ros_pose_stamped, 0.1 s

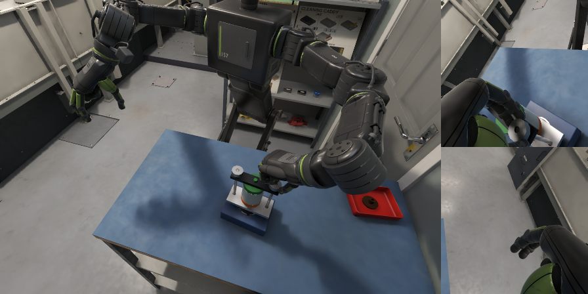R 618 -103 270, -1 0 -100, 92 -40 -1, 75, tips 15 2 125, 24 92 126, 6 91 126, -10 40 66, -22 39 59. L 513 379 202, 0 -1 -100, 31 95 -1, 22, tips 14 -28 124, 24 -65 126, 5 -65 126, -10 -43 57, -22 -42 51. Base. Camera 828 417 639, -57 -37 -74, -56 83 2
right_pose: {position: {x: 0.6185, y: -0.1034, z: 0.2697}, orientation: {x: -0.837, y: -0.547, z: 0.005, w: 0.002}}
right_gripper: {position: 0.0748}
right_thumb: {thumb_x: 0.0145, thumb_y: 0.0016, thumb_z: 0.1245}
right_index: {index_x: 0.0237, index_y: 0.0916, index_z: 0.1257}
right_middle: {middle_x: 0.0060, middle_y: 0.0914, middle_z: 0.1255}
right_ring: {ring_x: -0.0097, ring_y: 0.0400, ring_z: 0.0661}
right_little: {little_x: -0.0216, little_y: 0.0394, little_z: 0.0591}
left_pose: {position: {x: 0.5129, y: 0.3788, z: 0.2017}, orientation: {x: 0.158, y: 0.987, z: -0.005, w: 0.000}}
left_gripper: {position: 0.0219}
left_thumb: {thumb_x: 0.0142, thumb_y: -0.0277, thumb_z: 0.1240}
left_index: {index_x: 0.0240, index_y: -0.0645, index_z: 0.1258}
left_middle: {middle_x: 0.0054, middle_y: -0.0647, middle_z: 0.1255}
left_ring: {ring_x: -0.0100, ring_y: -0.0428, ring_z: 0.0566}
left_little: {little_x: -0.0219, little_y: -0.0419, little_z: 0.0514}
base: {forward: 0.0000, left: 0.0000, turn_left: 0.000}

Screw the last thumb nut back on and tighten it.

right_pose: {position: {x: 0.6186, y: -0.1035, z: 0.2697}, orientation: {x: -0.837, y: -0.547, z: 0.005, w: 0.002}}
right_gripper: {position: 0.0747}
right_thumb: {thumb_x: 0.0146, thumb_y: 0.0017, thumb_z: 0.1245}
right_index: {index_x: 0.0237, index_y: 0.0918, index_z: 0.1256}
right_middle: {middle_x: 0.0060, middle_y: 0.0919, middle_z: 0.1255}
right_ring: {ring_x: -0.0097, ring_y: 0.0400, ring_z: 0.0662}
right_little: {little_x: -0.0214, little_y: 0.0394, little_z: 0.0591}
left_pose: {position: {x: 0.5125, y: 0.3796, z: 0.2011}, orientation: {x: 0.130, y: 0.992, z: -0.006, w: 0.000}}
left_gripper: {position: 0.0075}
left_thumb: {thumb_x: 0.0147, thumb_y: -0.0322, thumb_z: 0.1230}
left_index: {index_x: 0.0236, index_y: -0.0615, index_z: 0.1248}
left_middle: {middle_x: 0.0055, middle_y: -0.0617, middle_z: 0.1245}
left_ring: {ring_x: -0.0100, ring_y: -0.0432, ring_z: 0.0557}
left_little: {little_x: -0.0215, little_y: -0.0418, little_z: 0.0513}
